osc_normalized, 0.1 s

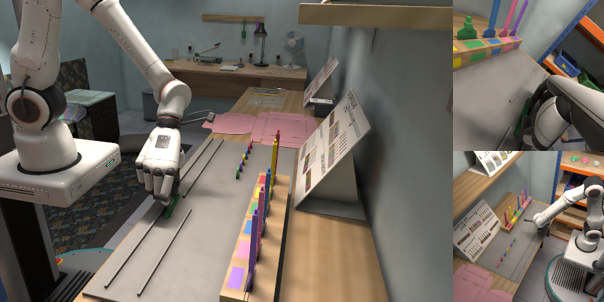R 451 -30 830, 0 0 -100, 10 -100 0, 11, tips 25 43 155, 25 90 157, 9 62 105, -14 57 93, -31 55 84. Base. Camera 743 -712 1315, -18 89 -42, 98 21 3

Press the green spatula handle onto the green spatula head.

[0.000, 0.000, -0.027, 0.000, 0.000, 0.000, 0.83, 0.000, 0.000, 0.000, 0.000, 0.000, 0.000, 0.000, 0.000, 0.000, 0.000, 0.000, 0.000, 0.000, 0.000, 0.000, 0.000, 0.000, 0.000]
